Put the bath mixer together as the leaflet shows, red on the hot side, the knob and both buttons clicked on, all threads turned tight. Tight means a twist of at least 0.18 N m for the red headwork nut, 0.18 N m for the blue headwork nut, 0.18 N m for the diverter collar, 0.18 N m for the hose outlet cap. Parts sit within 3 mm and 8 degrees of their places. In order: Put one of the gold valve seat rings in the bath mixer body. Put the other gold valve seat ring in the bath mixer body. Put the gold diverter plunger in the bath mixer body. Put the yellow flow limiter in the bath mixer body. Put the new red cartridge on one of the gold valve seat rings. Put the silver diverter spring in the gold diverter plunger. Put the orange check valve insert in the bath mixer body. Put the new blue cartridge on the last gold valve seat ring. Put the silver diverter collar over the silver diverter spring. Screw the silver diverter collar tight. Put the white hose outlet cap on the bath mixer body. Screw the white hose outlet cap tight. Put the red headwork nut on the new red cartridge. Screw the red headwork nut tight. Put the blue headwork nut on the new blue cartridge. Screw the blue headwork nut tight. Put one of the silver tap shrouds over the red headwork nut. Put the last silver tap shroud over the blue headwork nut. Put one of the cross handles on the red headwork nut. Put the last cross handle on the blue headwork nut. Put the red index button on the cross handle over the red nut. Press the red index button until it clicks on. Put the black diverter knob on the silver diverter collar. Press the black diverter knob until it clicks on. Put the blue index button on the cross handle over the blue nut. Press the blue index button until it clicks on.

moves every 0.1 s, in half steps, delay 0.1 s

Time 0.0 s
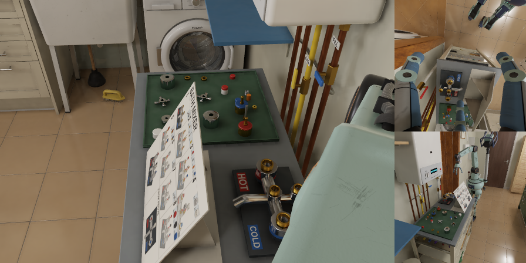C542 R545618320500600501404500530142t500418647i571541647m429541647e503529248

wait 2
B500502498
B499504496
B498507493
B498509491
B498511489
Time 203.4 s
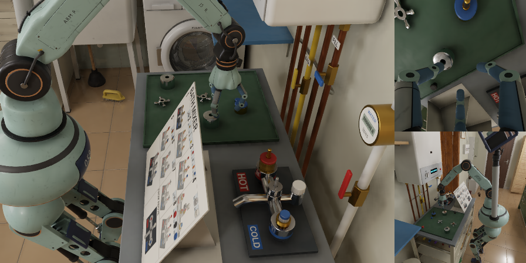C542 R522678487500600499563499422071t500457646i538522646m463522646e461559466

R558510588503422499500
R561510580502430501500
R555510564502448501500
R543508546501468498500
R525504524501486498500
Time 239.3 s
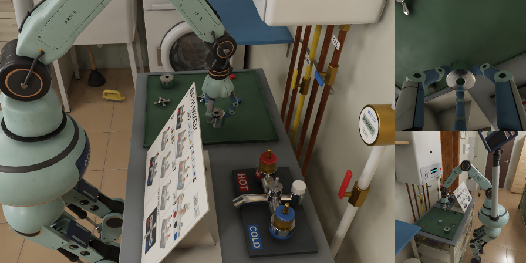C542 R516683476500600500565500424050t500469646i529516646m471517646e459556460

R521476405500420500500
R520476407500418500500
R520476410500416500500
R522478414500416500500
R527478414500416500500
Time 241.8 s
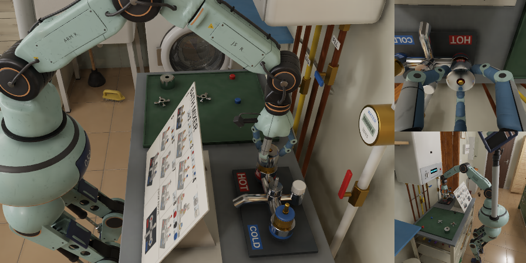C542 R547673425500600500544500590050t500469646i529516646m471517646e471570437

R500518500
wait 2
Rt500510497i487493496m512492496
Rt500503499i495497499m504497499
Rt500499500i501500500m499500500
Rt500497500i503501500m497502500
Rt500495500i504502500m496503500
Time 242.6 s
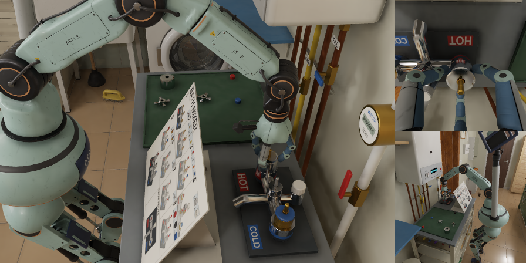C542 R547677425501600500544500590053t500467646i531517647m470518646e472572437

Rt500487500i510506500m490506500
Rt500490500i507505500m493504500
Rm495502500
hold
Ri500501500
R498496499
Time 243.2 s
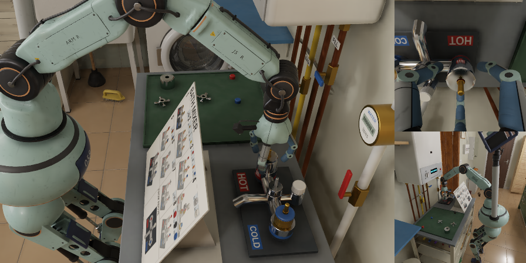C542 R547677425501600500544500590074t500455646i539522646m461523646e472572437

R497470501
R491444499
R470426499
R448426501
R440464517
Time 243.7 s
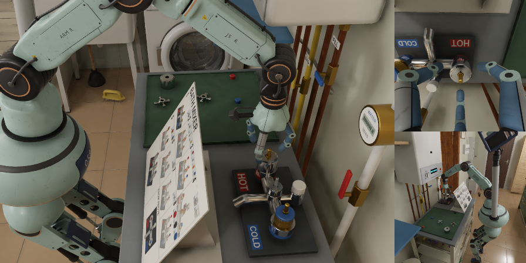C542 R542665425501600500544499590074t500455646i539522646m461523646e467564437

R442508535
R460548552
R475570565
R485562582
R490540597
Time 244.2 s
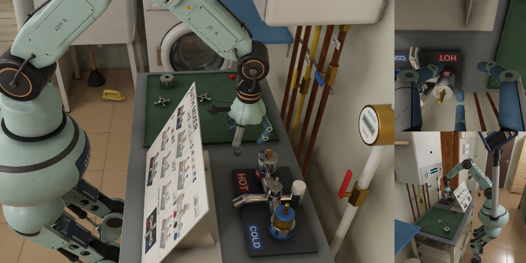C542 R531673438501600500544500590074t500455646i539522646m461523646e461557442

R493522606
R495512610
R497508611
R495508608
R492508608
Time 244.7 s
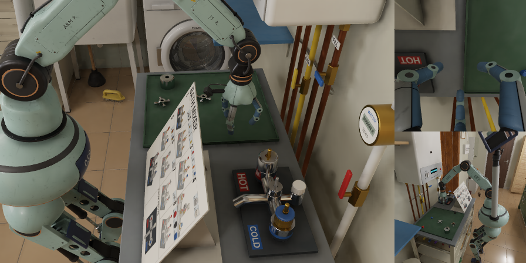C542 R529678470500600500544500590074t500455646i539522646m461523646e463560458

R489506609
R483506610
R478508606
R471508606
R463508603
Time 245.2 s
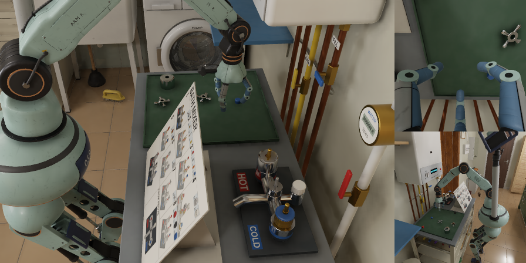C542 R525680497500600500544500590074t500455646i539522646m461523646e463562469

R455508598500500500500
R449508593
R440508592
R431506586
R425506577
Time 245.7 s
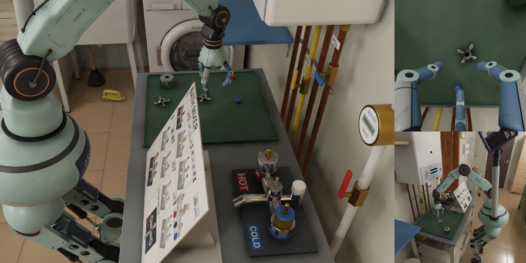C542 R511682523500600500545500590074t500455646i539522646m461523646e458564483

R420506571
R411508563
R407508558
R403508550
R406506542
